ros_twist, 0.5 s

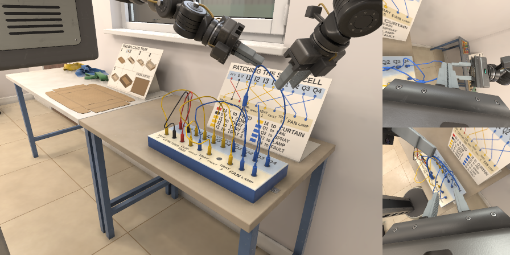R 520 -329 1056, 22 60 -77, 94 -34 0, 36. L 540 -231 1091, 43 -78 -46, -35 -61 71, 1. Base. Camera -83 -600 1208, 66 64 -40, 70 -71 1

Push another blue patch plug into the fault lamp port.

right_twist: {linear: {x: -0.077, y: 0.122, z: 0.009}, angular: {x: 0.00, y: 0.00, z: -0.45}}
right_gripper: {position: 0.036}
left_twist: {linear: {x: 0.000, y: 0.000, z: 0.000}, angular: {x: 0.00, y: 0.00, z: 0.00}}
left_gripper: {position: 0.000}
cmd_vel: {linear: {x: 0.000, y: 0.000}, angular: {z: 0.000}}
